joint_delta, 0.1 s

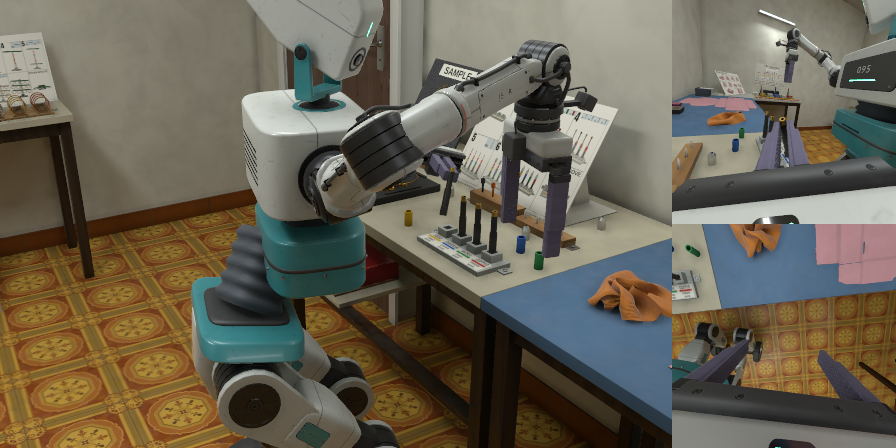R joints 13 118 12 112 126 -102 25, 306 -404 243, 0 0 -100, 0 -100 0, 128. L joints 61 67 -77 95 -8 72 -88, 401 146 142, -15 -99 0, -95 15 28, 11. Torso joints 194. Base. Camera -241 -1393 718, 22 90 -39, 97 -24 -2

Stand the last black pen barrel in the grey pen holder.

L571407501414405621530489 B500500500
